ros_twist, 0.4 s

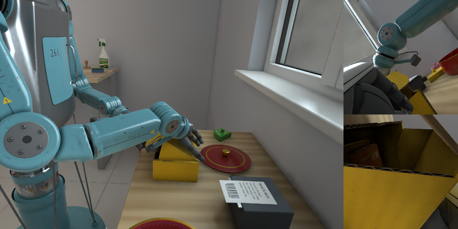R 571 -141 790, 62 -5 -78, 19 98 9, 73, tips 11 3 125, 18 90 126, 4 93 125. L 383 -103 796, 33 -57 -75, -56 52 -64, 0, tips 15 -40 124, 21 -50 125, 5 -47 124. Base. Camera 377 -707 1134, 16 92 -35, 99 -15 4

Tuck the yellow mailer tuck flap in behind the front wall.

right_twist: {linear: {x: 0.000, y: 0.000, z: 0.000}, angular: {x: 0.00, y: 0.00, z: 0.00}}
right_gripper: {position: 0.078}
right_thumb: {thumb_x: 0.000, thumb_y: 0.000, thumb_z: 0.000}
right_index: {index_x: 0.000, index_y: 0.000, index_z: 0.000}
right_middle: {middle_x: 0.000, middle_y: 0.000, middle_z: 0.000}
left_twist: {linear: {x: 0.055, y: -0.011, z: 0.025}, angular: {x: 0.00, y: 0.00, z: 0.00}}
left_gripper: {position: 0.000}
left_thumb: {thumb_x: 0.000, thumb_y: 0.000, thumb_z: 0.000}
left_index: {index_x: 0.000, index_y: 0.000, index_z: 0.000}
left_middle: {middle_x: 0.000, middle_y: 0.000, middle_z: 0.000}
cmd_vel: {linear: {x: 0.000, y: 0.000}, angular: {z: 0.000}}
